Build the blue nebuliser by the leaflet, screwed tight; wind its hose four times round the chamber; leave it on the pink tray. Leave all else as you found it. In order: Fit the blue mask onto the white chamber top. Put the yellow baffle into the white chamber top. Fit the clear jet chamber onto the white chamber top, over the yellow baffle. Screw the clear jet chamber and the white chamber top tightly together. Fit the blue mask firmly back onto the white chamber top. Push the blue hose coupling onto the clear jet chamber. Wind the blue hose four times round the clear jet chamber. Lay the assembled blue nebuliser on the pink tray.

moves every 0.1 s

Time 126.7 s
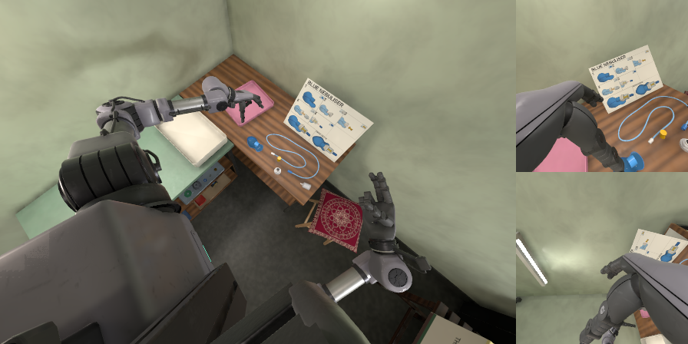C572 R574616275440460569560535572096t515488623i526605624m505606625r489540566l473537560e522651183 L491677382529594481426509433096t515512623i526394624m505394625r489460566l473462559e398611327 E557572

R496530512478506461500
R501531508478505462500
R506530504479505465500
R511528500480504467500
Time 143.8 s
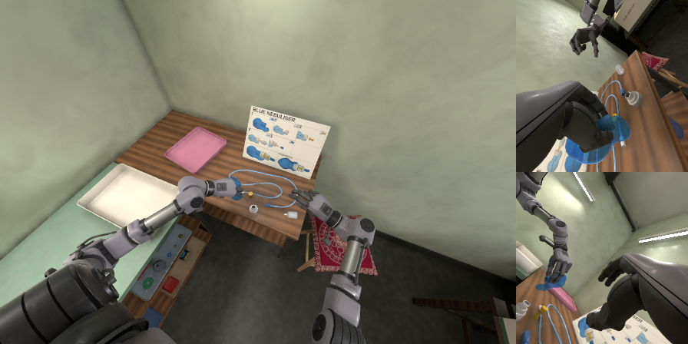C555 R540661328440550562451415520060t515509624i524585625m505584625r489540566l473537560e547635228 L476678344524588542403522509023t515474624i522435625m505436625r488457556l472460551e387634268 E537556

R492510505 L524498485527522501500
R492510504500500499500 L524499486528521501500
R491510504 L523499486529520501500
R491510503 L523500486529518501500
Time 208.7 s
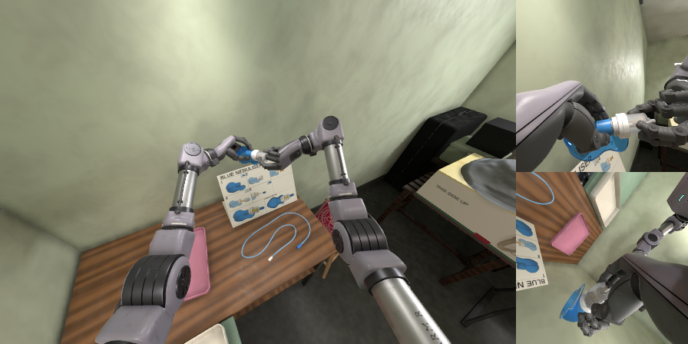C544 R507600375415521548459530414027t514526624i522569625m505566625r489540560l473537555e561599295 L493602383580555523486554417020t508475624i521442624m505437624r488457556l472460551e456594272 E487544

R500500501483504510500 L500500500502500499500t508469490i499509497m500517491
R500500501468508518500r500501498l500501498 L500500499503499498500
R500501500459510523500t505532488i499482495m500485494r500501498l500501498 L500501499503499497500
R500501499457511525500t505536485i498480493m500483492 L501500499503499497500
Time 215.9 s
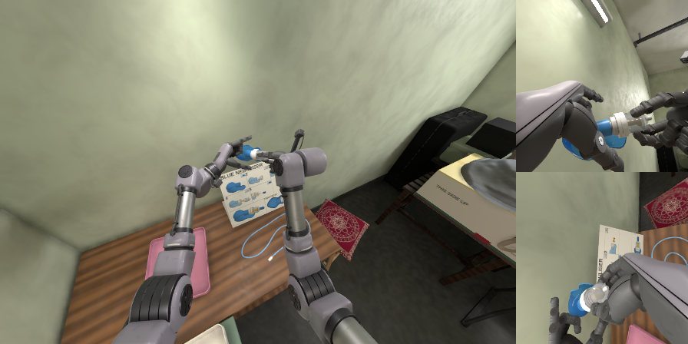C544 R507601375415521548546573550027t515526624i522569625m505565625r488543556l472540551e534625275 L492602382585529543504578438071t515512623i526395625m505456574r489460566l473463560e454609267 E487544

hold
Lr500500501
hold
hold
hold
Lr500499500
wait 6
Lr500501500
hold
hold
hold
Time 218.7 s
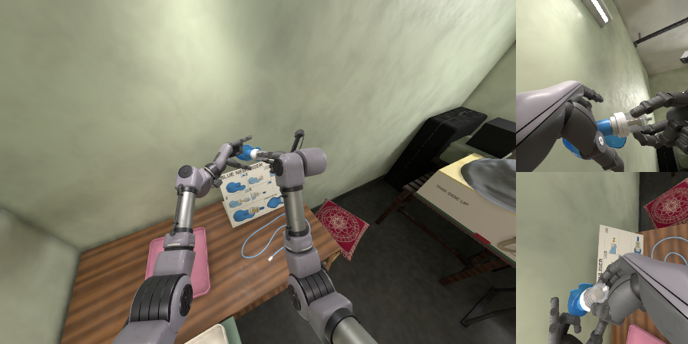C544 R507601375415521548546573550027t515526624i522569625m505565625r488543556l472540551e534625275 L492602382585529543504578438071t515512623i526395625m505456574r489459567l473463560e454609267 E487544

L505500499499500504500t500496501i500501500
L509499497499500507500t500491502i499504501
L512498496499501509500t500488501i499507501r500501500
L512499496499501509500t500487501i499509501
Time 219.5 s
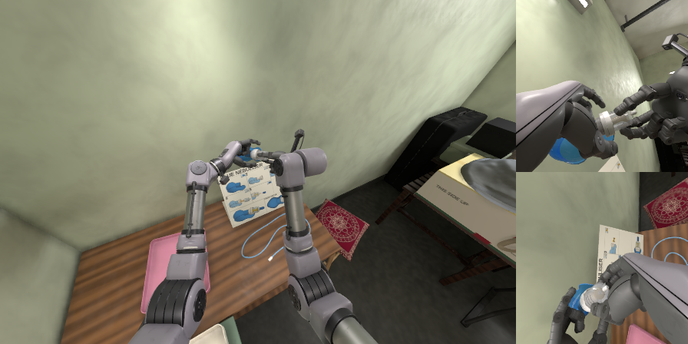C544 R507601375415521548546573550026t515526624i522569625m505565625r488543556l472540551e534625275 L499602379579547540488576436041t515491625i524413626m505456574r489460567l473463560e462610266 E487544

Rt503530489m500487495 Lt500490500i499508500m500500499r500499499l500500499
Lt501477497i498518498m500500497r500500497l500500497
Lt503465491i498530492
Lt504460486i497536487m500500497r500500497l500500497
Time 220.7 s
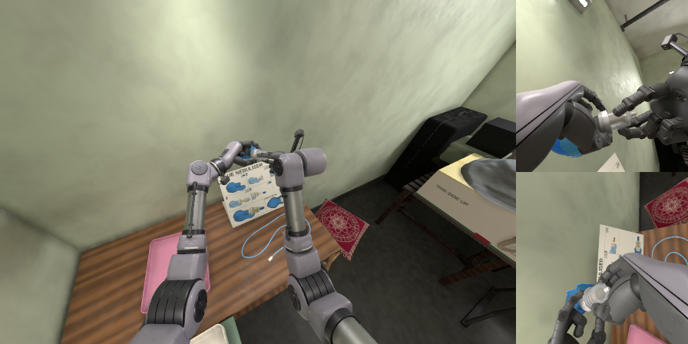C544 R507601375415521548546574550026t514526624i522569625m505565625r488543556l472540551e535625275 L499602379579547540488575435019t513476624i523427625m505456565r488459557l473461552e462611266 E487544

R501499500489503506500t507540482 Lm500499498r500499499l500499499
R500499500487504508500m500482491 L499500501501499500500i497540481r500498499
R500500500486504508500t507541481 L499500500501499499500l500499499
R500500499486504508500 L499500500502500499500
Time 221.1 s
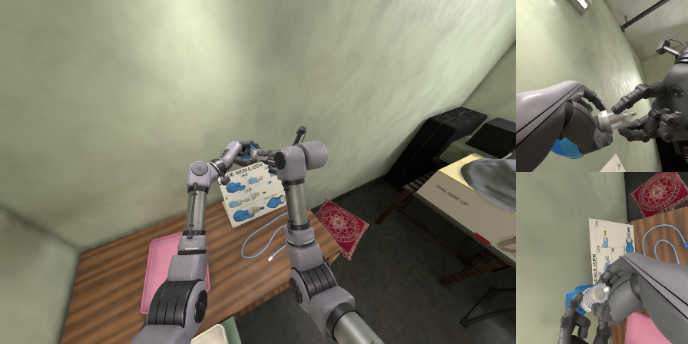C544 R506601375415521549540585534026t514526624i522569625m505565625r488543556l472540551e536622279 L499602379578546542489576436020t513476624i523427625m505455563r488457556l472460551e462611265 E487544

R501499499486504508500 L500500500
R501499500486504508500 L500499500501500499500
R501499500485504508500 L499500500501499499500
R501500499485504509500
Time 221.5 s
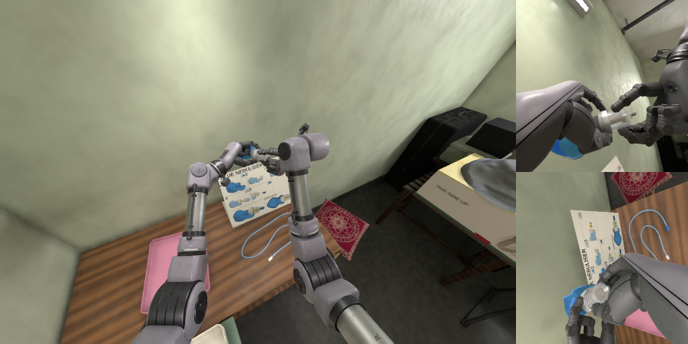C544 R506601375416521550531594514026t514526624i522569625m505565625r488543556l472540551e538618282 L499602379579544543490578438020t513476624i523427625m505455563r488457556l472460551e462612265 E487544

R501500500487504508500 L499500500502500500500
R501500500492502505500
Lt510457480
R501500499499500500500
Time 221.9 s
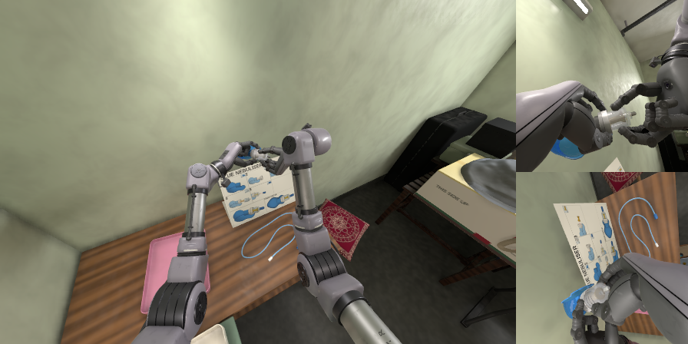C544 R506601375416520550524597502026t513526624i522569625m505565625r488543556l472540551e540615285 L499602379579543544491579439020t513476624i523427625m505455563r488457556l472460551e462612265 E487544

Rt509541481
hold
R501500500
R501500500499500501500 L500499500501500499500
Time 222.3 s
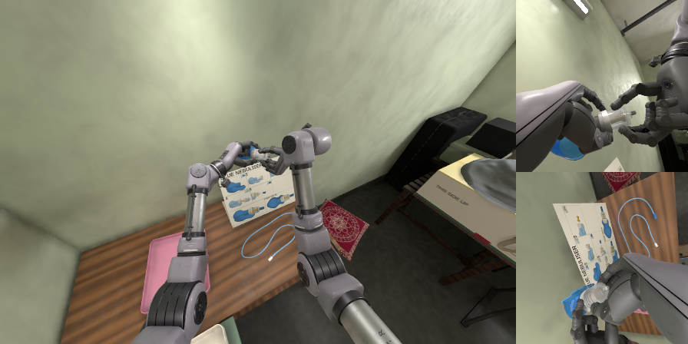C544 R506600375416521550524597501026t516526624i522569625m505564625r488543556l472540551e540615285 L499602379579544544490579439020t514476624i523427625m505455563r488457556l472460551e462612265 E487544

R501500501496500502500 L499500500503498498500
R501500501493500503500 L499501500505497497500
R501500502492501504500 L500501500506496496500
R501499502492501504500 L499500500506497496500
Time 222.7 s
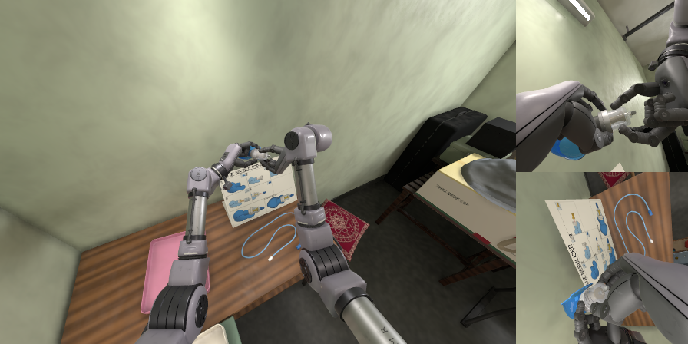C544 R506600376415521549521598494026t516526624i522569625m505564625r488543556l472540551e542613286 L499602380579538549495582443020t514476624i523427625m505455563r488457556l472460551e462615264 E487544

R501499502492501504500 L499500500506497496500
R501500502492501504500 L499501500507497496500t509461483i497537484
R501500502492501504500 L499501500507496496500t509458481i497540482
R501500501493500503500 L499501499506497497500t509457480i497541481
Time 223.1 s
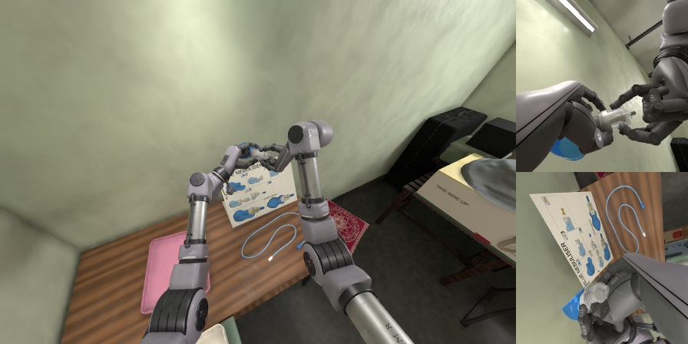C544 R506600376415522547515597483026t516526624i522569625m505564625r488543556l472540551e544610289 L499602380578529556502587451020t514476624i523427625m505455563r488457556l472460551e462617262 E487544

R501500501496500502500
L499500500501499499500
hold
Rt505541481
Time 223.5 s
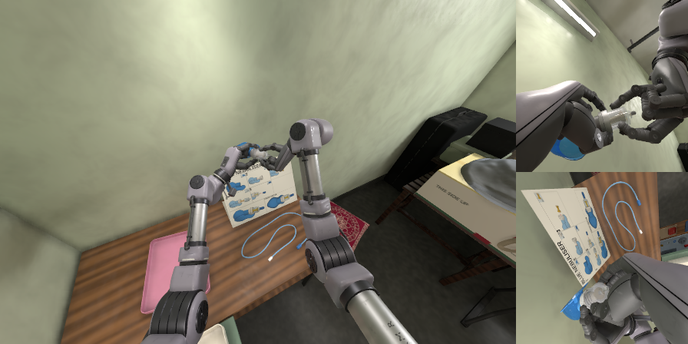C544 R506600376414522546513597479026t516526624i522569625m505564625r488543556l472540551e545609289 L499602380577526558505588453020t514476624i523427625m505455563r488457556l472460551e462618262 E487544

hold
R501500501498501501500 L500500500501500499500
R501500502494501503500 L500500500504498498500
R500499502491501504500 L499501500507497497500
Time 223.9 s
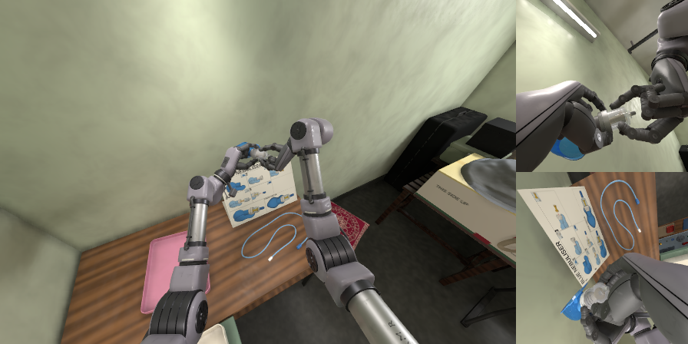C544 R506600377414522546511596476026t514526624i522569625m505565625r488543556l472540551e546607290 L499602380577524559506589456020t514476624i523427625m505455563r488457556l472460551e462618262 E487544

R500499502490501504500 L499502500508496496500t510459482i497539483
R500499502491501504500 L499502500508496496500
R501500503490501505500 L500502500508496496500t510457480i497541481
R501499503490501505500 L500502500508496496500t509457480
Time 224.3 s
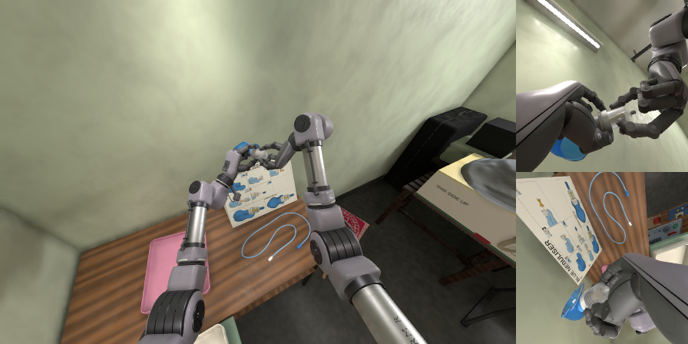C544 R506600377413523544505592462026t514526624i522569625m505565625r488543556l472540551e548603293 L498603381574513566513593466020t515476624i523427625m505455563r488457556l472460551e460618262 E487544

R500499503490501504500 L500502500508496496500
R500499502492501504500t509541481 L499501500506496496500
hold
L499500499501500499500
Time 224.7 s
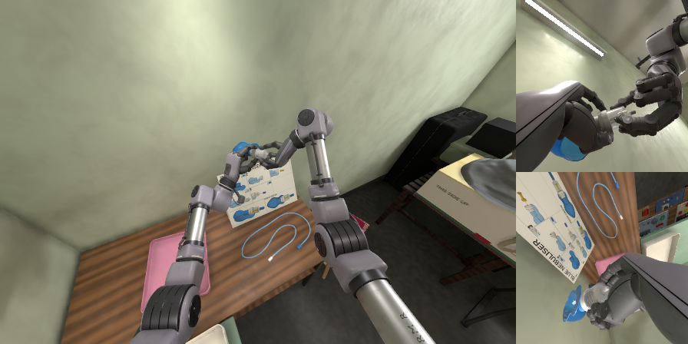C544 R506600378412524542501588452026t515526624i522569625m505565625r488543556l472540551e549598294 L498603381571504571519595475020t515476624i523427625m505455563r488457556l472460551e458615263 E487544

hold
hold
hold
R502500501
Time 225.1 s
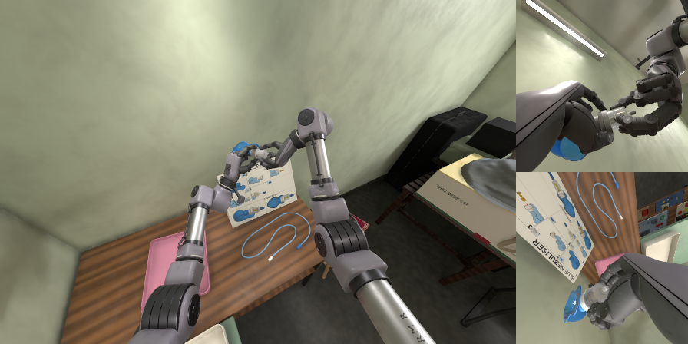C544 R506600378412523542501588452026t515526624i522569625m505565625r488543556l472540551e549598294 L498603381571504570519595475020t515476624i523427625m505455563r488457556l472460551e458615264 E487544

R503500500
R504499500
R504499500
hold
hold
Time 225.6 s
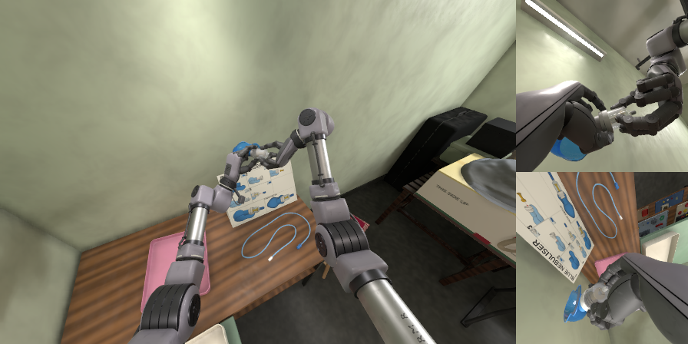C544 R507600377412523542501588452026t515526624i522569625m505565625r488543556l472540551e550599294 L499603381571504570519595475020t515476624i523427625m505455563r488457556l472460551e458615264 E487544

R501500501
R500501502
hold
R500500501
hold
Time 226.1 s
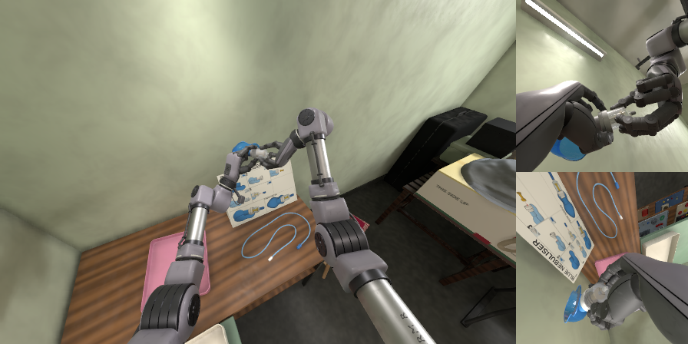C544 R506600378412523542501588452026t515526624i522569625m505565624r488543556l472540551e550598294 L498603381571504570519595475020t515476624i523427625m505455563r488457556l472460551e458615264 E487544

hold
hold
Rt504530489i499483495m500487495
Rt501509498i500495499m500496499
Rt500499500i500501500m500501500
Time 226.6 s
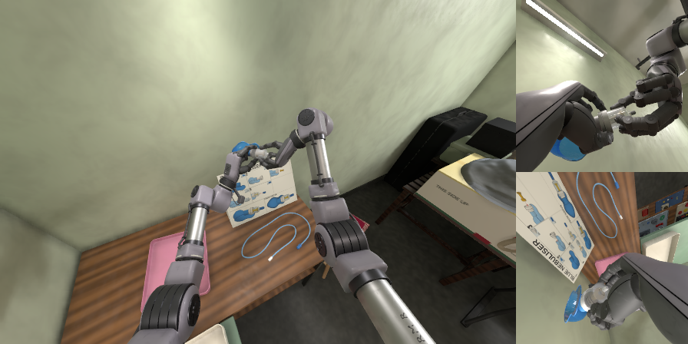C544 R506600378412523542501588452028t515524624i523570625m505565625r488543556l472540551e549598294 L498603381571504570519595475020t515476624i523427625m505455563r488457556l472460551e458615264 E487544

hold
Rt501500500i500501500m500501500
Rt501500500 Lt508460483i497538484
Rt501498500i500503500m500503500 Lt507468488i497531489l500499500
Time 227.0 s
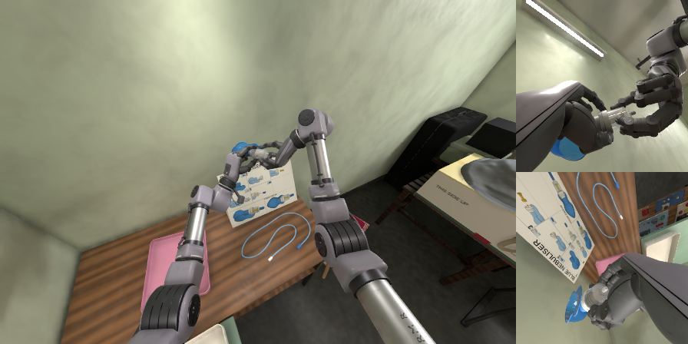C544 R506600378413523543500588452032t515523624i523571625m505567625r488543556l472540551e550598294 L498603381571504570519595475020t515476624i523427625m505455563r488457556l472460551e458615264 E487544

Rt500493500i501508500m500508500r500498503l500499503 Lt507469489i497530490
Rt500491500i501511500m500513500r500499505l501498505
Rt500490500i501511500m500513500r500499505l501498506 Lt506476493i498522494m500499499r500499499
Rm500508500r500499506l500499505 Lt505480494i498519495
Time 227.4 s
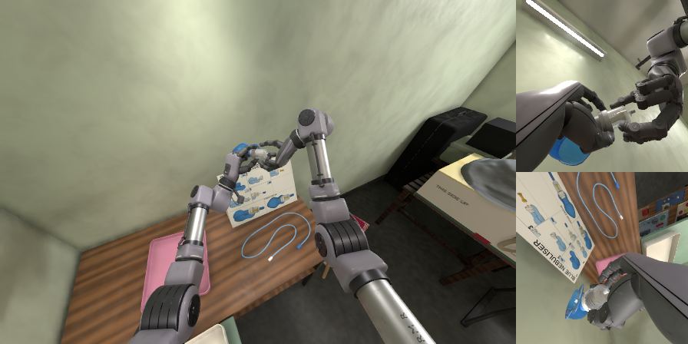C544 R506600378413523543500588453054t515513624i524584625m505581625r488542561l473538556e550598294 L498603381571504570519595475021t517477624i523426625m505455562r488457555l472459551e458615264 E487544

Rt500497500i500502500r500499505l500500504
Rr500499504l500500502 Lt503479494m500500501r500501501
Ri500498500
R501500500504498498500i500498500
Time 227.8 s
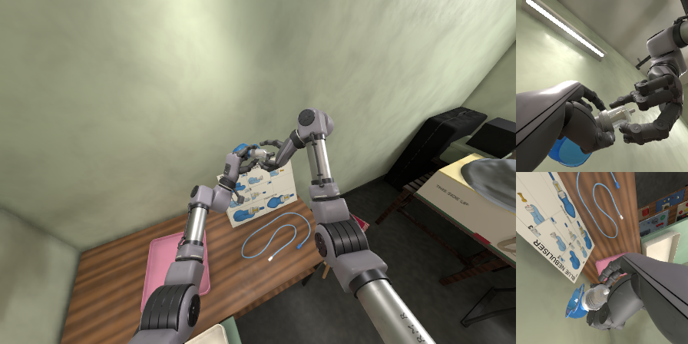C544 R506600378413523543500588453057t515511624i524584625m505582625r489540566l473538559e550598294 L498603381571504570519595475022t517477624i523426625m505454563r488457556l472459551e458615264 E487544

R504501498519493492500i500498500
R507502496534487486500
R507502495543486482500
R505500497546487481500
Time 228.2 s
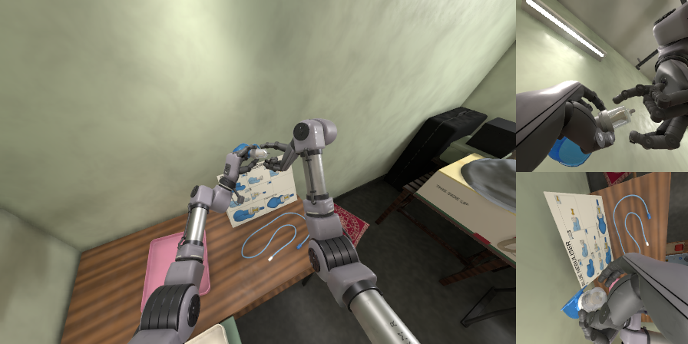C544 R509600376410521539523597500056t515511624i524582625m505583625r489540566l473538559e547609290 L498603381571504570519595475022t517477624i523426625m505454563r488457556l472459551e458615264 E487544

R503500499546488480500
R501500499547489480500 Lt502479494
R500500499547489480500
R500500500546490480500
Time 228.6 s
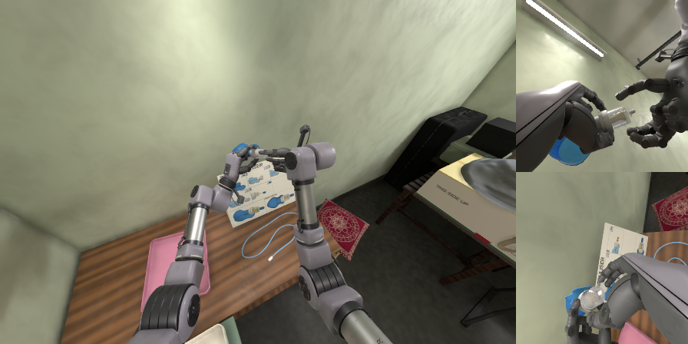C544 R509600376410522538542567562056t515511624i524582625m505583625r489540566l473538559e542624279 L498603381571504570519595475021t516477624i523426625m505454563r488457556l472459551e458615264 E487544

R500500501547489480500
R499501500548489480500
R499501500548489480500
R500500499542490483500
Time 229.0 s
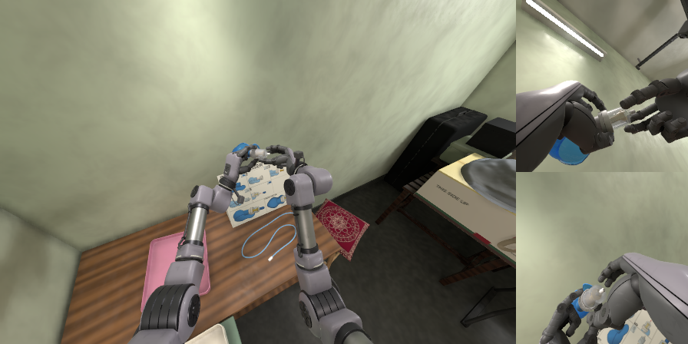C544 R509600376410523538539501592056t515511624i524582625m505583625r489540566l473538559e542636268 L498603381571504570519595475021t516477624i523426625m505454563r488457556l472459551e458615264 E487544

R501500500526494490500
hold
hold
hold
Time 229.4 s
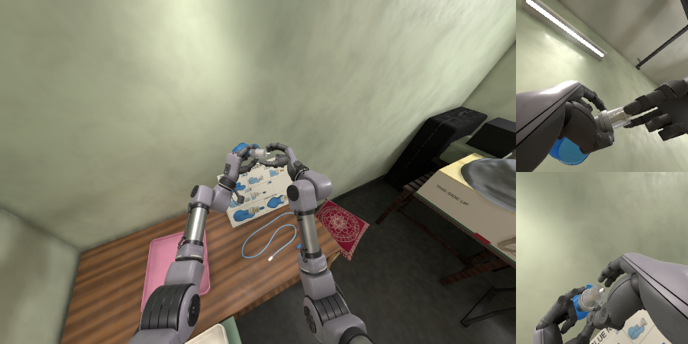C544 R509600376410522538536485592056t515511624i524582625m505583625r489540566l473538559e545639266 L498603381571504570519595475021t516477624i523426625m505454563r488457556l472459551e458615264 E487544

R494500504497499499500
R489500506494499497500t500502500i500498500m500498500
R490499506495499497500t500505500i500495500m500495500
hold
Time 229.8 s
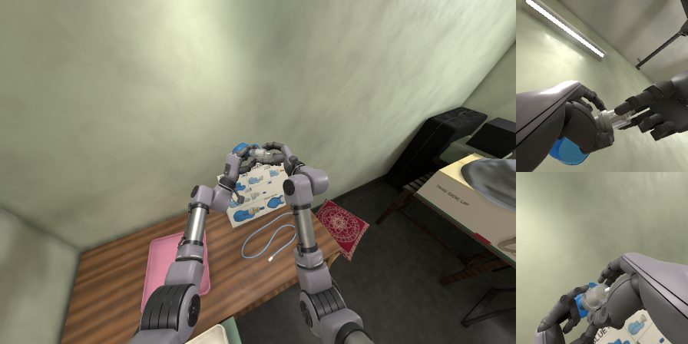C544 R506600378411527536534489593050t515514624i523579625m505579625r489540566l473538559e543636268 L498603381571504570519595475021t516477624i523426625m505454563r488457556l472459551e458615264 E487544

Rt500505500i500495500m500495500
Rt500504500i500495500m500495500
Rt500504500i500495500m500495500 Lt502479495
Rt500504500i500496500m500495500
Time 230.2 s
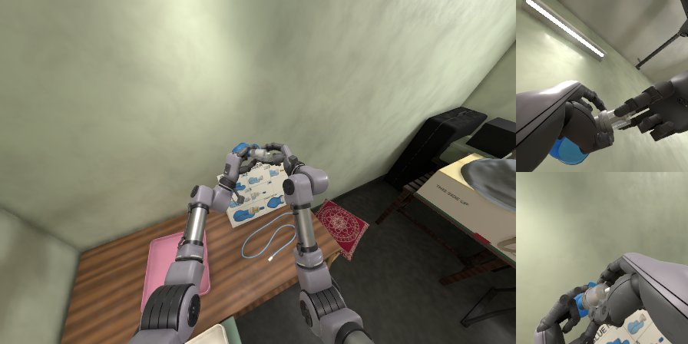C544 R506600378411527536534489593039t515519624i523573625m505573625r489540566l473538559e543636269 L498603381571504570519595475021t515477624i523426625m505454563r488457556l472459551e458615264 E487544

Rt500504500i500496500m500495500
Rt500504500i500496500m500495500
Rt500504500i500496500m500495500
Rt500504500i500498500m500495500
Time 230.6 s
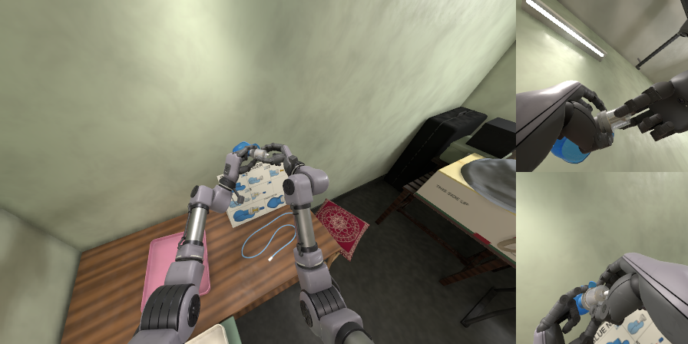C544 R506600378411527536534489593032t515522625i523570625m505568625r489540566l473538559e543636269 L498603381571504570519595475021t514477624i523427625m505454563r488457556l472459551e458615264 E487544

Rt500508498i500497499m500497499
Rt502525492i499488497m500489495r500500498l500500498
Rt504540483i498480493m500482491r500500497
Rt505542481i498477492m500479490l500500497
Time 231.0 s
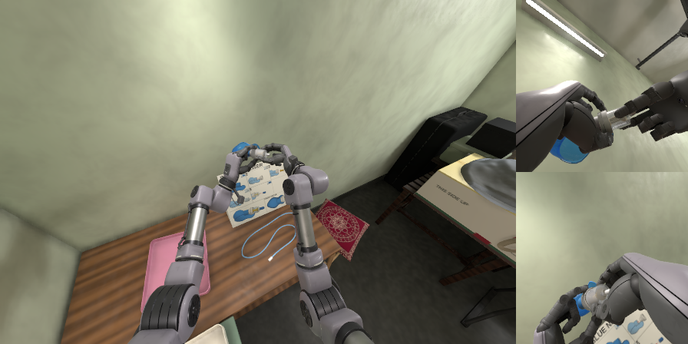C544 R506600378411527536534489593027t515526624i522569625m505568625r489540563l473538557e543636269 L498603381571504570519595475021t514477624i523427625m505454563r488457556l472459551e458615264 E487544

Ri498476492m500477490r500500497
Rt505541481r500500497l500500498 Lt505479494
Rl500500498
Rr500501497l500500498
